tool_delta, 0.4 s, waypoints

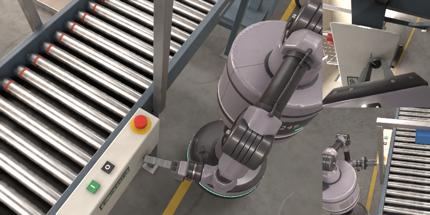R -15 996 363, -95 12 29, 21 92 32, 34. Camera 1726, 2 86 50, 100 -3 0

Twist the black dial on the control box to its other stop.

R500499501508500524495
